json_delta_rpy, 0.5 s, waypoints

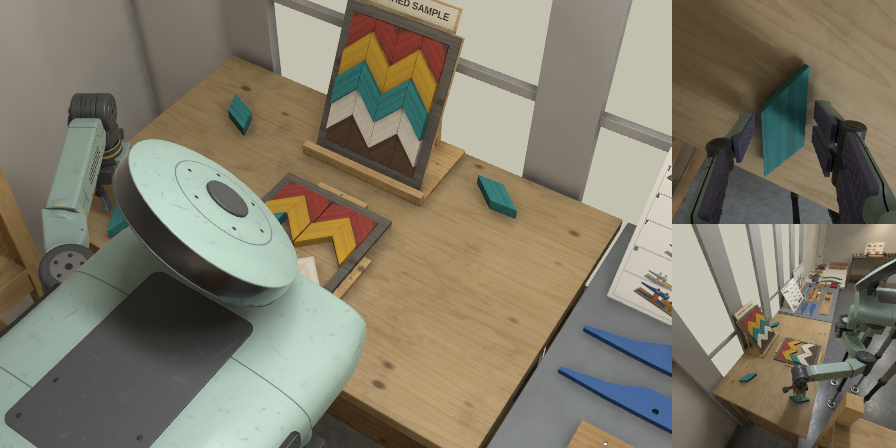R 414 558 889, 0 0 -100, 53 -85 0, 55. Base. Camera -324 -541 2177, 54 40 -74, 57 -82 -3

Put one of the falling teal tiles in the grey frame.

{"arm": {"position": {"x": -0.3, "y": 0.0, "z": 0.1}, "rotation": {"roll": 0.1, "pitch": -0.1, "yaw": -0.2}, "grip": 0.32}, "base": {"forward": 0.0, "left": 0.1, "turn_left": 0.0}}
